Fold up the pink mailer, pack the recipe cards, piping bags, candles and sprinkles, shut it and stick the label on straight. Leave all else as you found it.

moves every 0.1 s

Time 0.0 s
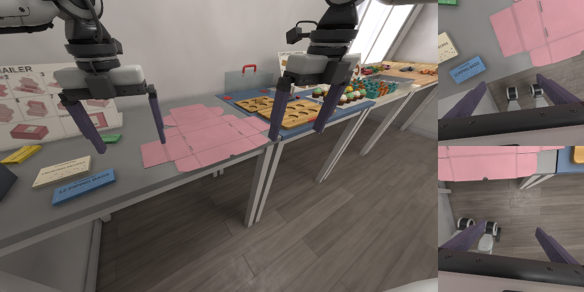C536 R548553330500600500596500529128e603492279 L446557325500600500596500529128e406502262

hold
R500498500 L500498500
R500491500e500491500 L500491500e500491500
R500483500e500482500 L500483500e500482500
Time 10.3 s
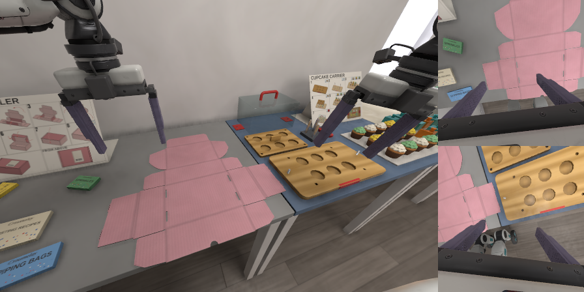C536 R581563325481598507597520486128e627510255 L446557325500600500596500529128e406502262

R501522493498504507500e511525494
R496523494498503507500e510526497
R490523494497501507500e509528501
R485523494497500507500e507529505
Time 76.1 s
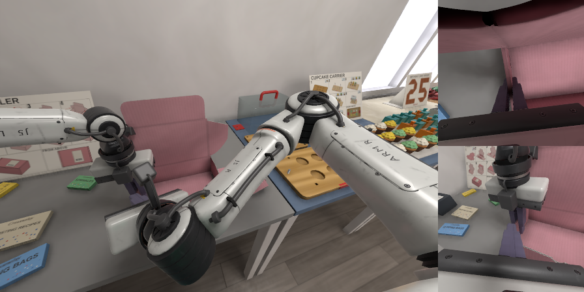C536 R444586306435552556574527561000e542535317 L440605317500600500596500528009e395515262

R500510503e500506500 L501505500
R501511502500500500500e500507500 L501508500
R500513501e499507500 L501510500
R500516500e500507501 L501513500
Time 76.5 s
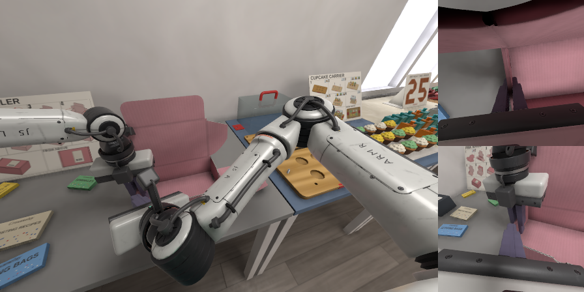C536 R443588307434549557574528561000e542537317 L439605318500600500596500528009e394516262

R500519500e497507499 L501515500
R500522499 L501517500
R499522499 L501519500
R498522499 L501520500499500500508
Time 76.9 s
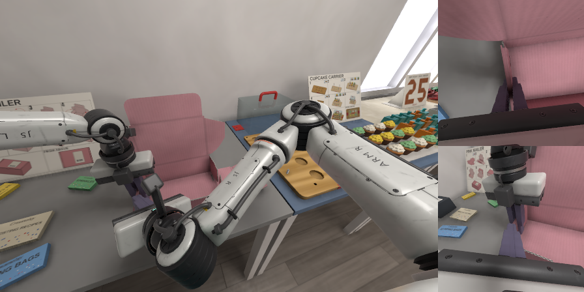C536 R443589308433546559574528562000e541539318 L439606318500600501596500529009e394516263

hold
L501520500
hold
L501511500499500500500
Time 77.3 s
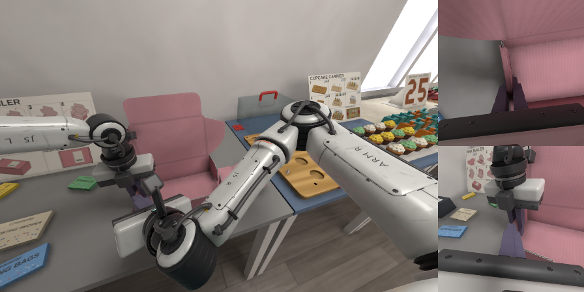C536 R443589307433546559574528562000e541539318 L439609318500600501596500529010e394518263

hold
hold
hold
hold
